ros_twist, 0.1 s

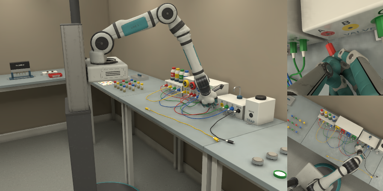R 692 -10 39, 49 43 -75, -64 -40 -65, 18, tips 0 29 93, 9 -2 147, -2 -8 132, 7 -11 113, -9 -3 147. Base. Camera -125 -1477 578, 25 93 -27, 96 -27 -3

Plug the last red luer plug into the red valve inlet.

twist: {linear: {x: -0.010, y: 0.001, z: 0.021}, angular: {x: 0.11, y: 0.17, z: -0.60}}
gripper: {position: 0.020}
thumb: {thumb_x: 0.000, thumb_y: 0.000, thumb_z: 0.000}
index: {index_x: 0.000, index_y: 0.000, index_z: 0.000}
middle: {middle_x: 0.000, middle_y: 0.000, middle_z: 0.000}
ring: {ring_x: 0.000, ring_y: 0.000, ring_z: 0.000}
little: {little_x: 0.000, little_y: 0.000, little_z: 0.000}
cmd_vel: {linear: {x: 0.000, y: 0.000}, angular: {z: 0.00}}
